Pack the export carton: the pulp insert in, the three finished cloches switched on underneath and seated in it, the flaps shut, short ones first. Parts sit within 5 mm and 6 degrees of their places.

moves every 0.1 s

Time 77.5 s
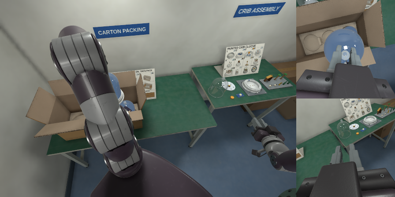C552 R644649331529532590595501469021e606568263 L438622386506593536598502480022e465542309 E535552

R559486476505523492500 L448528502500496500500
R559485476507522492500 L453533508499498500500
R559484476509521490500 L457537513
R558484476511520489500 L463541514499500500500
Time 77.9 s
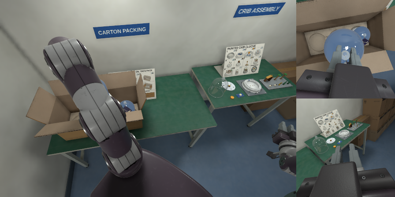C552 R670643321559518579580495441021e611571260 L417637390505593535599501483022e451552320 E535552

R558483475513519489500 L469546511499501500500
R554484475514517489500 L479551507
R548485476514514489500 L490554502
R538488480512510491500 L498557499500500500500
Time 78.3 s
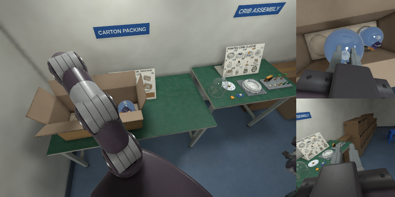C552 R693637311577492563563497423021e618582259 L407660394505594534598501482022e441568329 E535552

R525492486508507494500 L501557498
R513495492504504496500 L501556498
R504497496 L500551498
R501498497501501500500 L500541497
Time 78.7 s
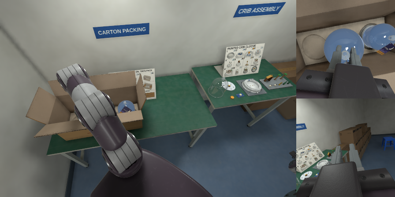C552 R700635308580483558558499419021e621587259 L406685394506594534598501482022e435584335 E535552

L501526498
L502512498
L502503497
L501498498
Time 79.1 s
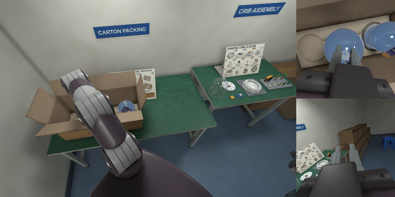C552 R700634308580483557558499418021e621587259 L407694393506594534598500482022e434590336 E535552

hold
hold
hold
L500503499
